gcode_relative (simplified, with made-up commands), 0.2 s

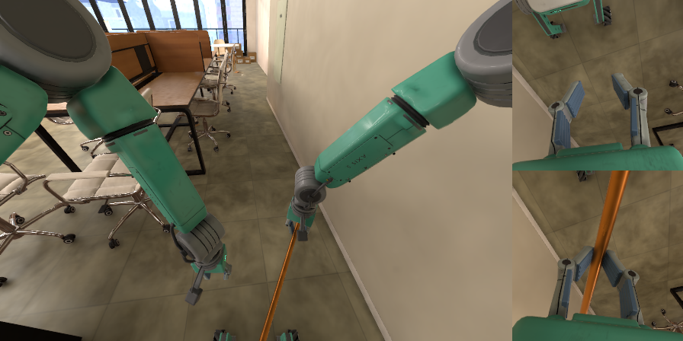R 426 -132 814, 0 0 -100, 42 91 0, 14. L 308 112 787, 0 0 -100, 0 100 0, 40. Base. Head 0 40. Camera 128 -1 1331, 76 0 -65, 0 -100 0

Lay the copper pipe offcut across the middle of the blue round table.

T1 G91 G1 X0.1 Y-0.3 Z-0.1 A0.0 B0.0 C0.0 S0.2
T2 G91 G1 X0.1 Y-0.3 Z0.0
M100 (base) 46.2 0.1 0.1
